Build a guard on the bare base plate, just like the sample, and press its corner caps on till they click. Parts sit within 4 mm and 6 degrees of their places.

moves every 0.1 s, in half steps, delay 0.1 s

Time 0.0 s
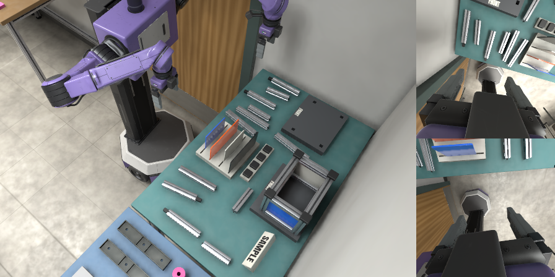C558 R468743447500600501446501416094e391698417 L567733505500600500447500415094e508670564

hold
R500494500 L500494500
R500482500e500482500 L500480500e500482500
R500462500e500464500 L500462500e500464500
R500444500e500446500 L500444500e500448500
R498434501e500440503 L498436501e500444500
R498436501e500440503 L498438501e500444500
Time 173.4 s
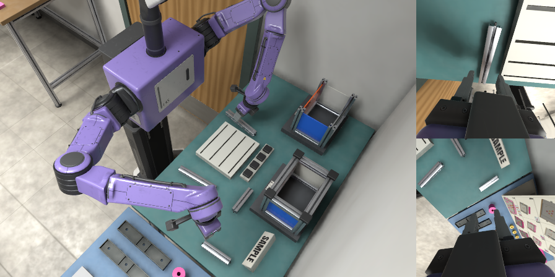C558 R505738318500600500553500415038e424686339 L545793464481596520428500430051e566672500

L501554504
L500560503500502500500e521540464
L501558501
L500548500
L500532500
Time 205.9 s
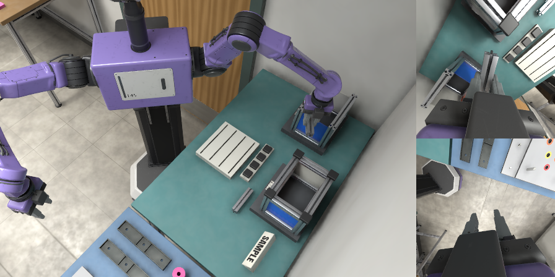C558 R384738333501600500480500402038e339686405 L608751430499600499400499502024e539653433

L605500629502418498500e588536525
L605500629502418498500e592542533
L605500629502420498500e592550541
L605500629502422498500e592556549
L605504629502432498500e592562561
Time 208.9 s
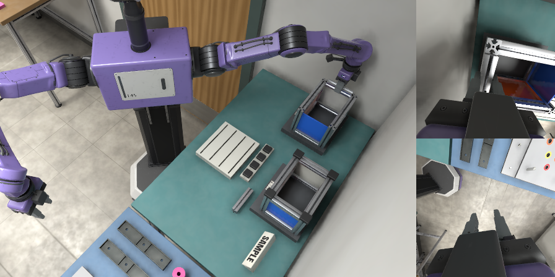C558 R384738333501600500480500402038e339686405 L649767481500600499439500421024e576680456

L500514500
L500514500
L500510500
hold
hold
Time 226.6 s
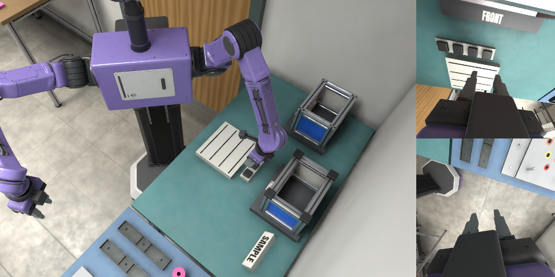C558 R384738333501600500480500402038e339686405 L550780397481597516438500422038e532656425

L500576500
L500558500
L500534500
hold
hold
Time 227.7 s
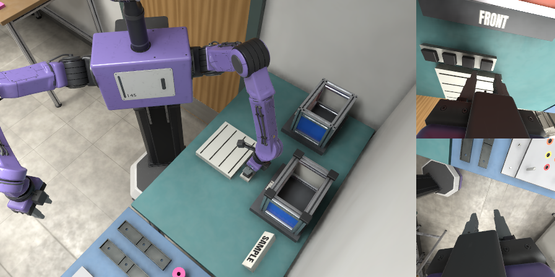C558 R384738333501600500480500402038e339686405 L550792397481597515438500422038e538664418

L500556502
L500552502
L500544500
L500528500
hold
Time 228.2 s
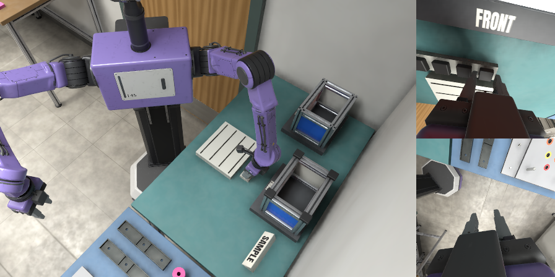C558 R384738333501600500480500402038e339686405 L550803398480597515438500422038e542672414

hold
hold
L500500500500500500462
hold
hold
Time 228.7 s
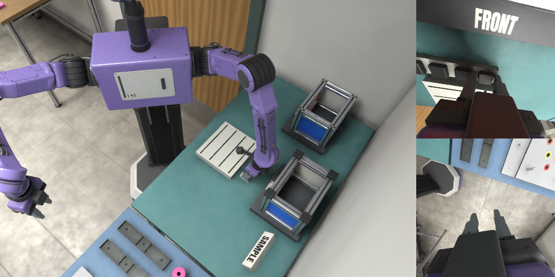C558 R384738333501600500480500402038e339686405 L550804398480597515438500422032e542672413

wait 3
L500478502
L500454500
L500424500
L500404502500502500500
L500380502500506500500
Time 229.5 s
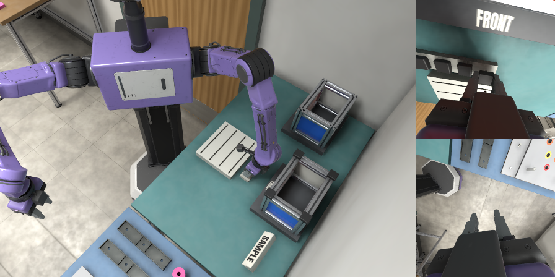C558 R384738333501600500480500402038e339686404 L550796397481597515438499422032e539664418

L500362502498512498500
L500348500498518498500
L502342502498526498500
L508342510498534498500
L520346522498540498500e447446598
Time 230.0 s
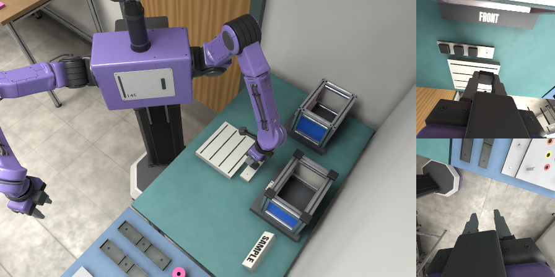C558 R384738333501600500480500402038e339686404 L550766398484598514429499429032e527647436

L542362544498546498500e441460584
L563384568498550498500e424474553
L585420593498550498500e430488525
L599452607498552498500e452494510
L607478615498552498500e484498504
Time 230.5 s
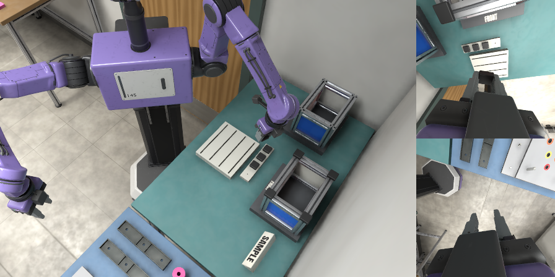C558 R384738333501600500480500402038e339686404 L559743407490598516412498453032e516642448

L611492619500552496500e502502492
L613500623502552496500e510506476
L613502623502552496500e516512462
L611500623502552496500e528516456
L611498623504552496500e540520454
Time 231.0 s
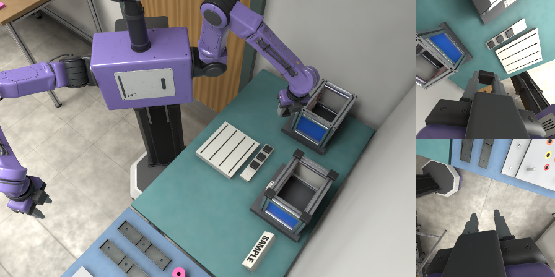C558 R384738333501600500480500402038e339686405 L584740434497599517400498491032e517643445

L611498623504552494500e554522456
L613500623506552494500e566526460
L613500623506552494500e578530469
L615500625506552496500e588528493
L613498625508552496500e594528513
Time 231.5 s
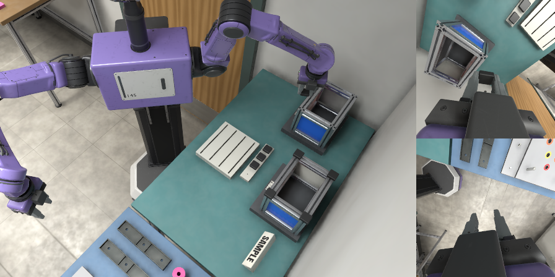C558 R384738333501600500480500402038e339686405 L606740459505598518404500528032e532648439

L613500625508552496500e596528529
L611506623508546496500e598536533
L607514619508540496500e600544535
L591532603506528496500e592546539
L571548581506518496500
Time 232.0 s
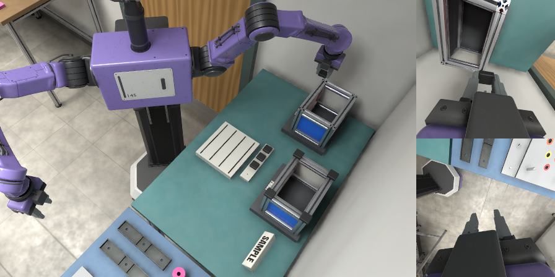C558 R384738333501600500480500402038e339686405 L628741484512598518418500557032e552655446

L544556548
L522552526
L508534508
L502518502
hold
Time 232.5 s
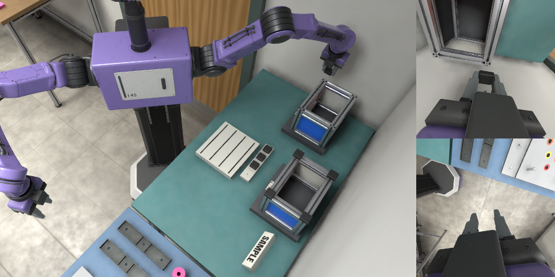C558 R384738333501600500480500402038e339686405 L636751492515597520421499562032e560660450

hold
hold
L500522502498502500500
L498542502
L498554502
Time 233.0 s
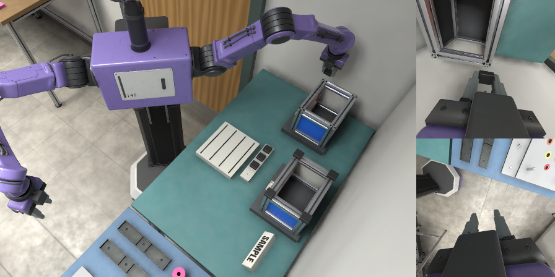C558 R384738333501600500480500402038e339686405 L636752492515597520421500562032e560660450

L498550500
L500538500
L498528500
L498516500
hold
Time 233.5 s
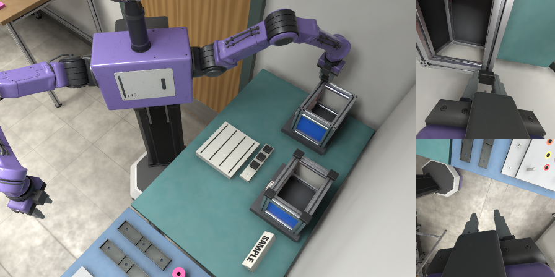C558 R384738333501600500480500402038e339686405 L636762492515597519422500562032e563663452

hold
hold
L500504500
L500508500
L500514500
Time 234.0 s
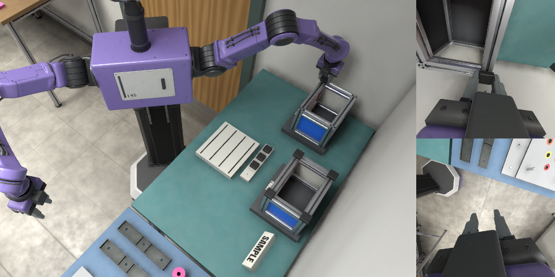C558 R384738333501600500480500402038e339686405 L635763492515597519422500562032e564663452

L500518500
L500520500
L502524500
hold
hold
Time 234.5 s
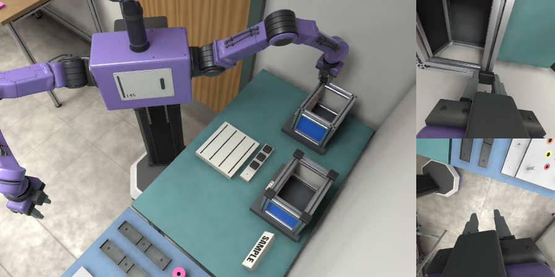C558 R383738333501600500480500402038e339686405 L635763492516597519422500562032e564664452

L502516502
L502510502
L502506502
L502502500
hold
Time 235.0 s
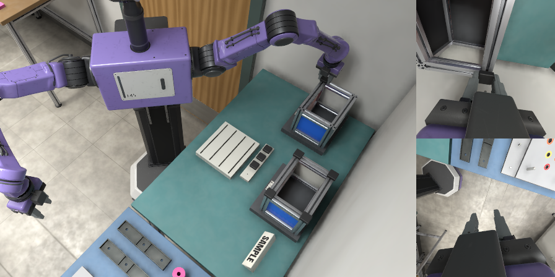C558 R383738333501600500480500402038e339686405 L636763492515597519422500562032e564664452

hold
hold
L500502500498500500514
hold
hold
hold
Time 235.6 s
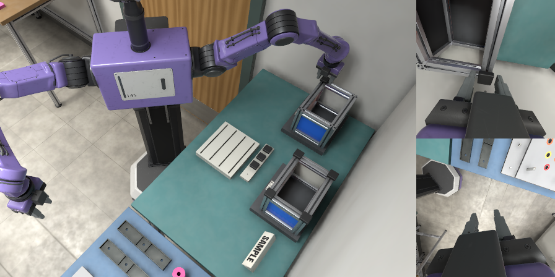C558 R384738333501600500480500402038e339686405 L636763492515597518422500562046e564663452

L500488500e498500492
L500470500
L500446500
L500424500
L500408500
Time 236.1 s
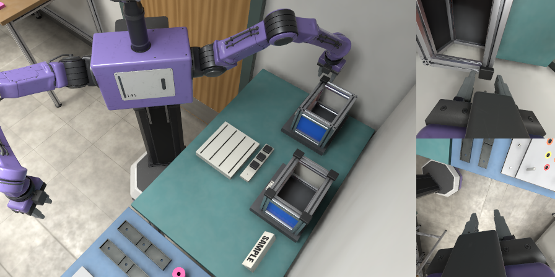C558 R384738333500600500480500402038e339686405 L636756492515597518422500562046e561661451

L498398502e468476482
L498398502e472482476
L500400500
L502412498
L500430500
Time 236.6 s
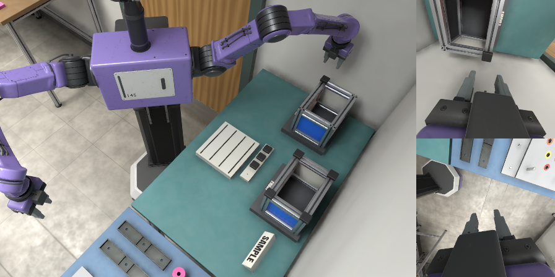C558 R384738333501600500480500402038e339686405 L636735492515597518422501562046e555656448

L500452502
L500474502
hold
hold
hold
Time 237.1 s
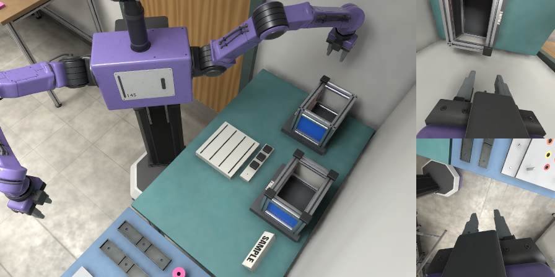C558 R384738333501600500480500402038e339686405 L636729492515597518422500562046e553655449

hold
L498500500
L496504488498500500500
L490514456492498500500
L481530410484498500500
L463544356476498502500e458480482
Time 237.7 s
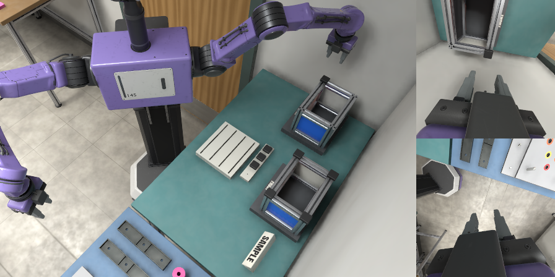C558 R384738334501600500480500402038e339686404 L634731486515598515421503562046e552654447

L435556308472498504500e440472478
L402560273470500508500e422466477
L364564259472500512500e408464475
L328564265476502516500e398466477
L300564293484502518500e392472481
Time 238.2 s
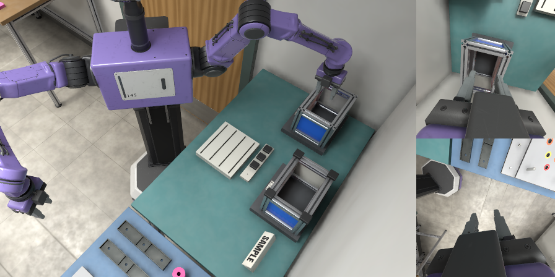C558 R384738333500600500480500402038e339686405 L614744442510599496421510560046e536648441

L285564334494504518500e392478485
L289562384502504514500e396484489
L311558431508504512500e408490493
L346550467510502508500e426496497
L390538489510502506500
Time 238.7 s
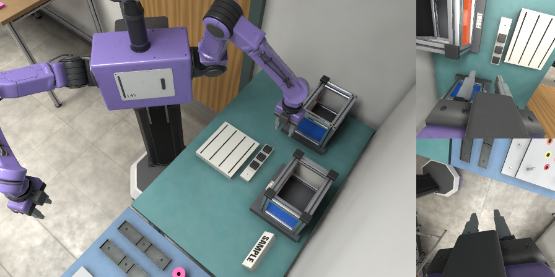C558 R383738333501600500480500402038e339686404 L574756417502600497421503561046e514645438

L434524500
hold
hold
hold
hold
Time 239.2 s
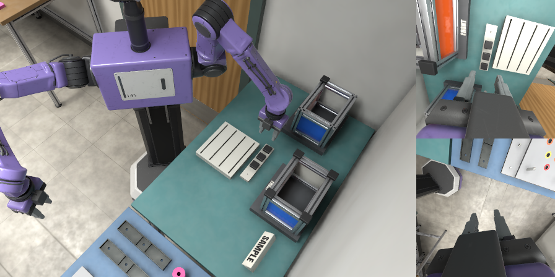C558 R384738333501600500480500402038e339686405 L566760417500600500421500562046e510645438

L498518500500500500505
L498536500
L498564500
L500582500
L502596500
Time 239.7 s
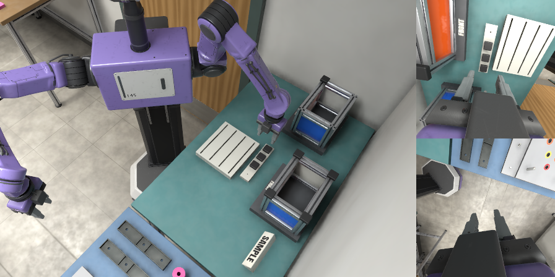C558 R383738333501600500480500402038e339686405 L565768417500600500421500562051e517647435

L502598500
L500596500
L498590500e582546465
L500576500e568542473
L500558502e552534480
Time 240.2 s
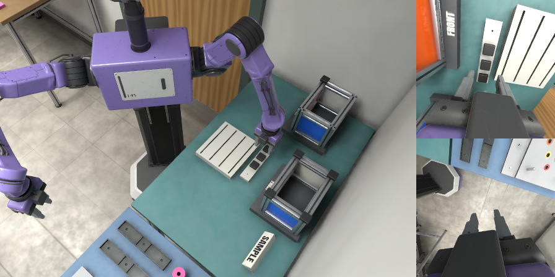C558 R384738333501600500480500402038e339686405 L565788417500600500422500562051e535655427

L500534502
hold
hold
hold
hold
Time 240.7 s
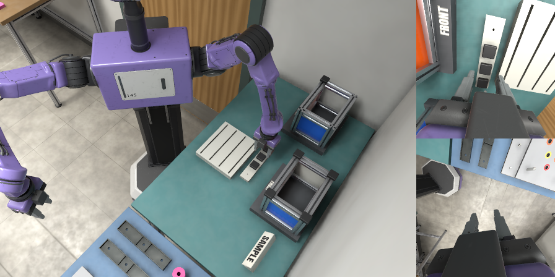C558 R384738333501600500480500402038e339686405 L565792417500600500421500562051e539658426

hold
L500516498
L500532498500500502500
L500550498
L502556498
L502552500
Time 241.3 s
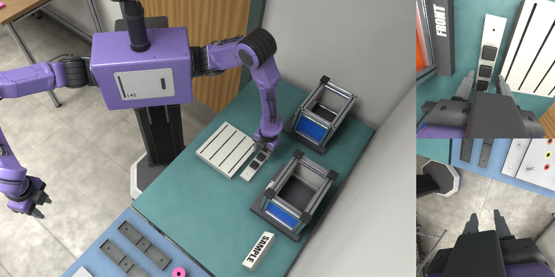C558 R383738333501600500480500402038e339686405 L565797417499600500421499562051e545663424

L500544500
L500528500
hold
hold
hold
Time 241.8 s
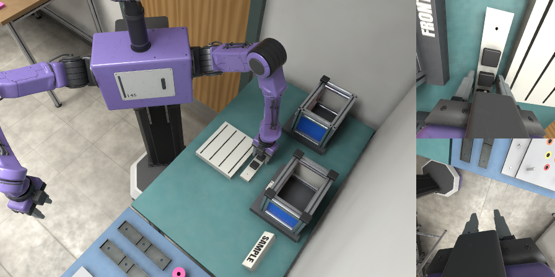C558 R384738333501600500480500402038e339686405 L565805417499600500421499562051e550667423

hold
L500500502500500500460
L500500502500500500460
L500500502500500500460
L500498500500500500490
L500498500500500500490
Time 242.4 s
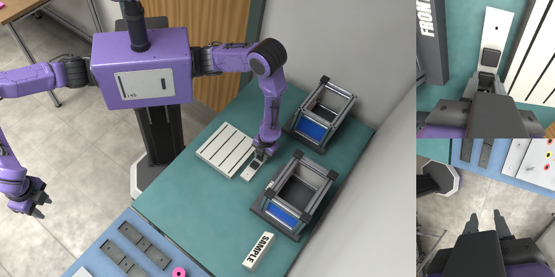C558 R384738333501600500480500402038e339686405 L566804417499600500421499562032e550667424

L500500500500500500490
L500500500
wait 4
L500480500
L500458500
L504434504500498500500
L508418510500492500500
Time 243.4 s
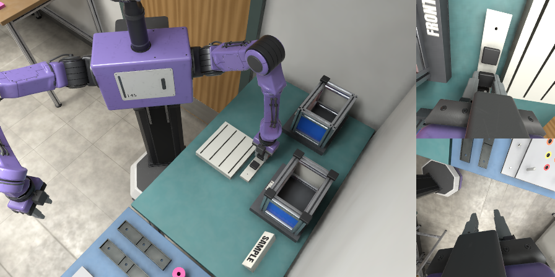C558 R384738333500600500480500402038e339686404 L566799417499600500421500562032e546663425

L528404526500476500500e426440525
L546396542500456500500
L560398552500436500500
L566406556500422500500
L568414559502414500500
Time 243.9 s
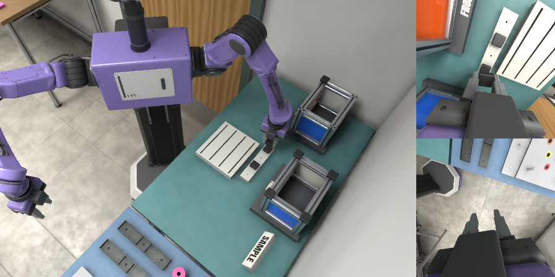C558 R384738333501600500480500402038e339686404 L574779425500600499406500534032e532652431

L568418561502410502500
L568418561502410500500e472498492
L568418561500410500500e482502490
L568418561500410500500
L570420561500410500500
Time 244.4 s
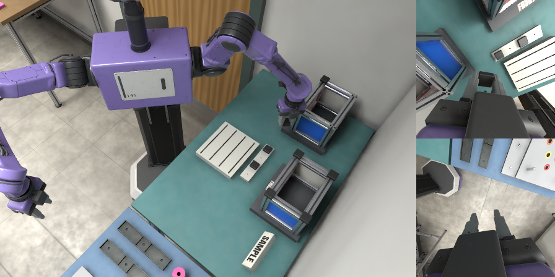C558 R384738333501600500480500402038e339686404 L588762437500600499404500471032e526650430

L570422563502410500500
L572428565502414500500
L568448561502430500500e538512498
L560474554500450500500e548514502
L540504536500472500500
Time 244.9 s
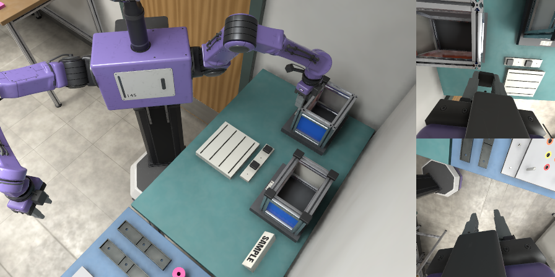C558 R384738333501600500480500402038e339686405 L602749450500600499434500425032e532652430

L522524520
L508526506
hold
hold
hold
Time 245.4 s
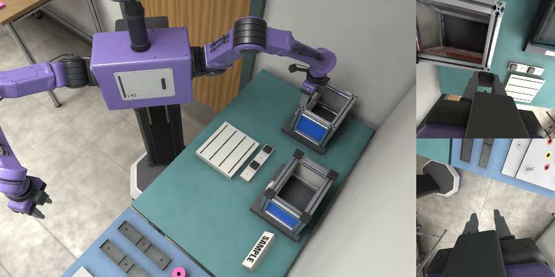C558 R384738333501600500480500402038e339686405 L605752452500600499439500421032e536654430

hold
hold
L500522502
L500542502
L500554502502500502500
L500550500
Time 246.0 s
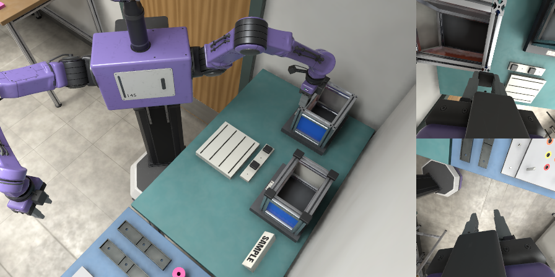C558 R384738333501600500480500402038e339686405 L605755452500600499438500421032e538654431

L500540500
L500530500
L500518500
hold
hold
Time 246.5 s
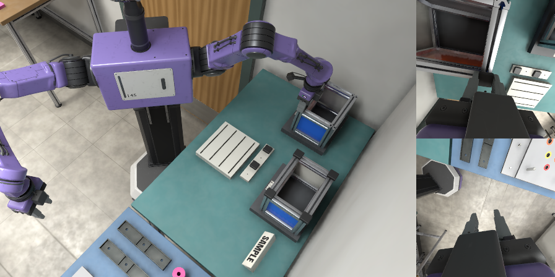C558 R384738333501600500480500402038e339686405 L605763452499600500438500421032e543657430

hold
L500504500
L500508500
L500514500
L500518500e508508494
L500522500e508510494
L500524500e508510496
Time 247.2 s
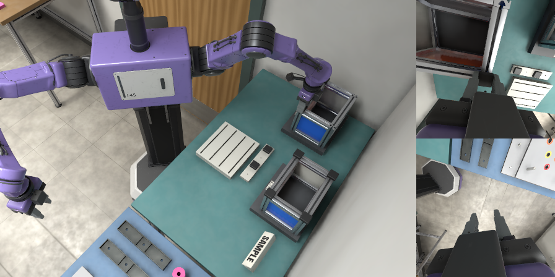C558 R383738333501600500480500402038e339686404 L605764452500600500438500421032e543657430

Le508508498
hold
L502516502
L502510500
L502506500
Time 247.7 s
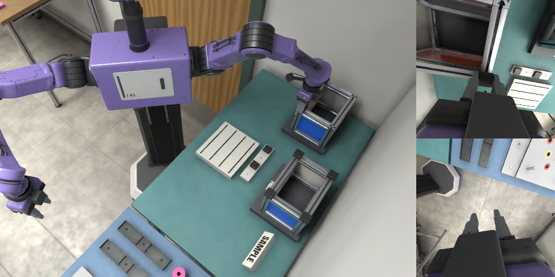C558 R383738333501600500480500402038e339686405 L605764452500600500438500421032e543657430

L500502500
hold
hold
L500502502500500500500
hold
hold
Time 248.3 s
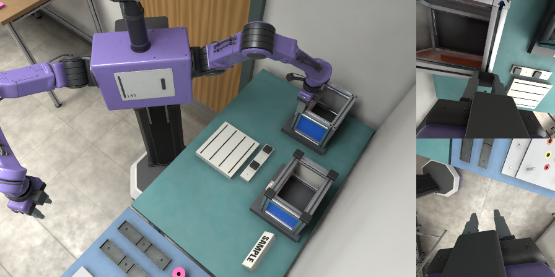C558 R384738333501600500480500402038e339686405 L605764452500600500438500421032e543657430

hold
L500502500502500500514
hold
hold
hold
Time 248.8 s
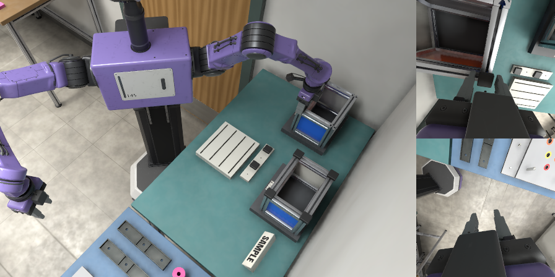C558 R384738333501600500480500402038e339686405 L605764452500600500438500421046e543657430

L500488500
L500466500
L490444492500500500513
L470428478e434474490
L440434454e406476481
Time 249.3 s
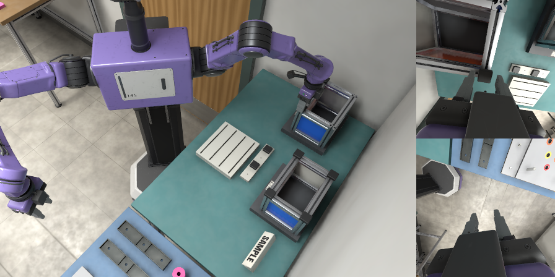C558 R384738333500600500480500402038e339686405 L603757451500600500438500421059e537655430

L409450429e382480475
L389480411e372490473
L381506405e376500475
L389544413e404510475
L405582427e446518472
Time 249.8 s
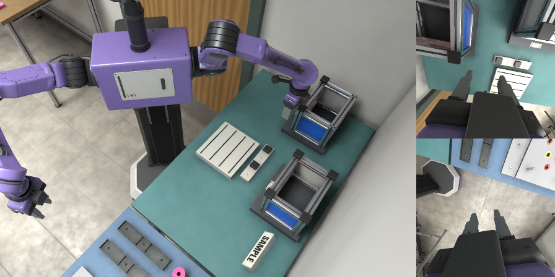C558 R383738333501600500480500402038e339686405 L583753434501600501438501421059e513653424

L430616447e500526466
L458640468e552534460
L480646486498502502500e588540463
L492640496e604544469
L496618500
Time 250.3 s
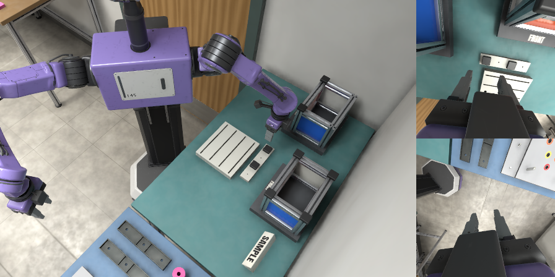C558 R384738333501600500480500402038e339686405 L574779427500600501438500422059e521660416

L498590500
L498560502
hold
hold
L500504500
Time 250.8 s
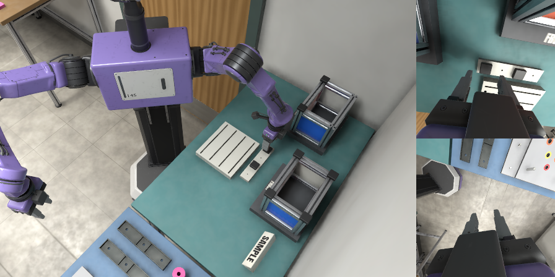C558 R384738333501600500480500402038e339686405 L573792427500600500438500422059e532665415

hold
hold
L500516500
L500532500
L502550500
L502556498e546534492
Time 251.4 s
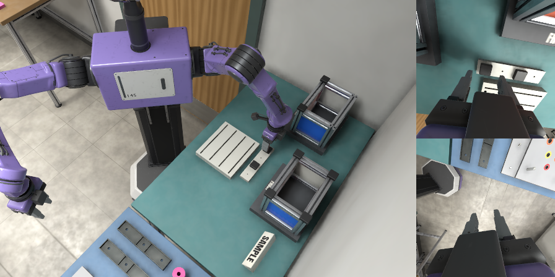C558 R383738333501600500480500402038e339686405 L573795427500600500438500422059e536667415

L502554498
L500544500
L500528500
hold
hold
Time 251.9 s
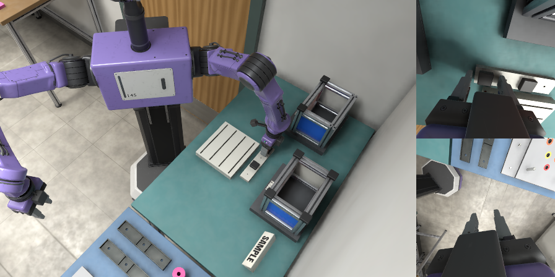C558 R384738333501600500480500402038e339686404 L574804427500600500438500422059e543672414

hold
hold
L500500500500498500460
L500500500500498500460
L500500500500500500460
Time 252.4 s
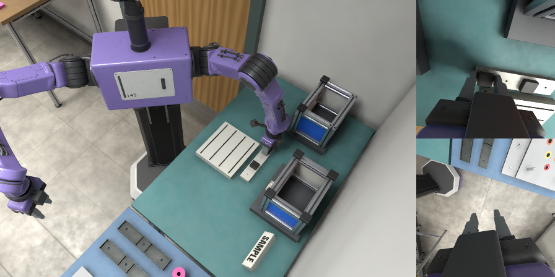C558 R384738333501600500480500402038e339686404 L574805427500600500438500421032e543672414

hold
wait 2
L500478500
L500454500
L500426500
L498404502e414448505
